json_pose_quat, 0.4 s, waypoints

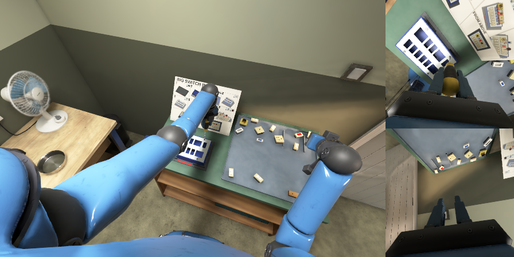R 541 -359 410, 75 -23 -62, 29 96 0, 26. L 679 66 213, 0 0 -100, 55 -84 0, 30. Base. Camera 101 15 945, 58 13 -80, 21 -98 0
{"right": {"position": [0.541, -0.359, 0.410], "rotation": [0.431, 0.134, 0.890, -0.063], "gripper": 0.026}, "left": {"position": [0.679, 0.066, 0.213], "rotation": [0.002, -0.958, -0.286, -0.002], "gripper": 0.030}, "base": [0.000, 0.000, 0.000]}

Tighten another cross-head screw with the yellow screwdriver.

{"right": {"position": [0.542, -0.359, 0.410]}, "left": {"position": [0.679, 0.065, 0.226], "rotation": [0.000, -0.930, -0.367, -0.001], "gripper": 0.000}}
